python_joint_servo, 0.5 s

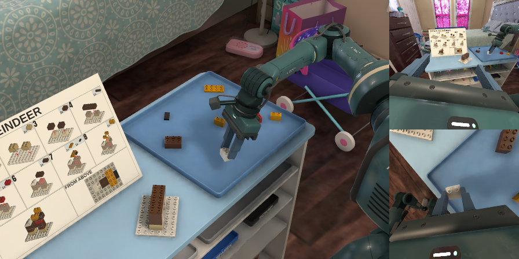R joints 44 79 -49 128 -105 75 23, 390 -301 85, 27 13 -95, 40 -92 -1, 30. L joints -34 50 48 130 129 -51 113, 361 292 266, 63 -78 -7, -77 -59 -24, 110. Torso joints 250. Base. Camera 482 741 1039, 0 -76 -65, -100 -1 2
right.servo_j([0.771, 1.373, -0.864, 2.231, -1.839, 1.308, 0.408])
right.gripper.move(0.030)
left.servo_j([-0.589, 0.866, 0.836, 2.277, 2.248, -0.888, 1.974])
left.gripper.move(0.110)
torso.move(0.250)
base.move(0.000, 0.000, 0.000)

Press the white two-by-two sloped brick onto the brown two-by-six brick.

right.servo_j([0.916, 1.115, -0.909, 2.188, -1.998, 1.585, 0.908])
right.gripper.move(0.001)
left.servo_j([-0.589, 0.867, 0.837, 2.278, 2.249, -0.888, 1.975])
